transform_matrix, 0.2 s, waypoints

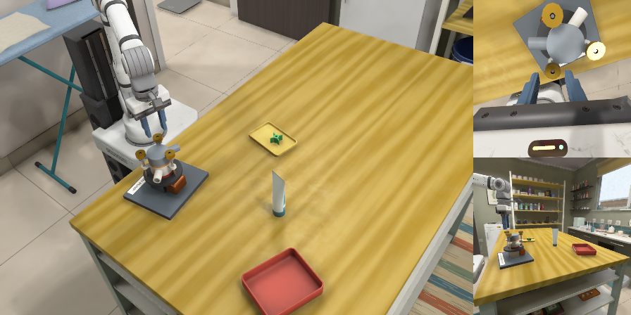R 385 -170 197, 0 0 -100, -25 -97 0, 40. Camera 1236 -738 1025, -49 52 -70, 77 63 -7
matrix: 0.967 -0.254 0.004 0.385 -0.254 -0.967 -0.003 -0.170 0.004 0.002 -1.000 0.197; gripper: 0.040

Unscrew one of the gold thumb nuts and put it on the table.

matrix: 0.968 -0.251 0.004 0.385 -0.251 -0.968 -0.003 -0.170 0.004 0.002 -1.000 0.185
